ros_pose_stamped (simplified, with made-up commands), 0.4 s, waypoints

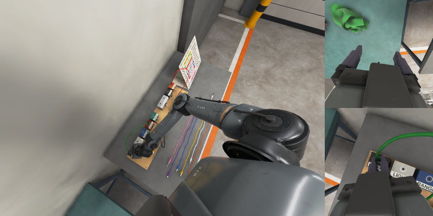R 359 123 110, 41 43 -80, 72 -69 0, 13. L 166 627 222, 0 0 -100, 0 -100 0, 94. Base. Head -45 68. Camera 200 -40 976, 26 -26 -93, -71 -71 0
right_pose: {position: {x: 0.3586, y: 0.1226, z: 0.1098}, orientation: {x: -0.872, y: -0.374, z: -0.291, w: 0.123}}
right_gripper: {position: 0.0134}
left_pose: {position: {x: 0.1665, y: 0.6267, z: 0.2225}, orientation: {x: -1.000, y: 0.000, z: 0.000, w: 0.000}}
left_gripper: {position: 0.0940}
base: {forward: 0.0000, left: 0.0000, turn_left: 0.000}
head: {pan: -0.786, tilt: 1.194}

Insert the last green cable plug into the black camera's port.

right_pose: {position: {x: 0.3586, y: 0.1213, z: 0.1044}, orientation: {x: -0.873, y: -0.374, z: -0.288, w: 0.122}}
right_gripper: {position: 0.0000}
left_pose: {position: {x: 0.1664, y: 0.6267, z: 0.2226}, orientation: {x: -1.000, y: 0.000, z: 0.000, w: 0.000}}
base: {forward: -0.0001, left: 0.0000, turn_left: 0.000}
